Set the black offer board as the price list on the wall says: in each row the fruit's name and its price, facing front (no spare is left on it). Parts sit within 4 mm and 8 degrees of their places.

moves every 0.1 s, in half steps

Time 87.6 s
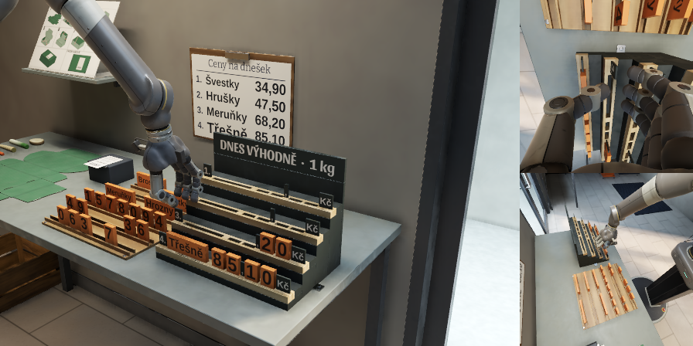C520 R443625557512598516558480579020t500493673i530539678m500536678r470537678e367487559

R419500559
R419504559498500501500
R423506562
R425510568499500503500e451492532
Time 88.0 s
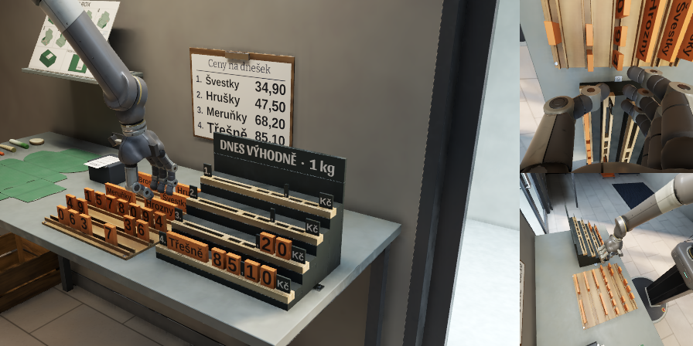C520 R426626570512598515558481579020t500493673i530539678m500536678r470537678e355481563

R431514570e452500535
R434516572
R432516573498498501500
R432516573
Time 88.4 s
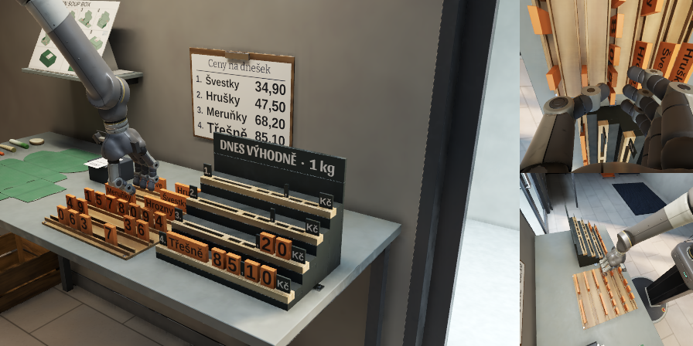C520 R410629586511598514558482580020t500493673i530539678m500536678r470537678e345481570

R434520572
R443528562501500502500
R456536547e483522534
R475538527e499524527
